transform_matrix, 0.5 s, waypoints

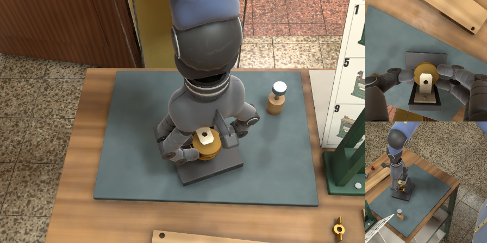R 638 -130 86, 0 -1 -100, 2 -100 1, 42, tips 0 -34 159, 15 30 160, -15 30 160. Camera 907 -217 642, -50 9 -86, 29 95 -7
matrix: 1.000 0.020 -0.004 0.638 0.020 -1.000 -0.006 -0.130 -0.004 0.006 -1.000 0.086; gripper: 0.042; thumb: 0.000 -0.034 0.159; index: 0.015 0.030 0.160; middle: -0.015 0.030 0.160

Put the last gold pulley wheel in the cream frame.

matrix: 1.000 0.020 -0.007 0.627 0.020 -1.000 -0.005 -0.130 -0.007 0.005 -1.000 0.086; gripper: 0.027; thumb: 0.000 -0.025 0.155; index: 0.015 0.022 0.157; middle: -0.015 0.021 0.157
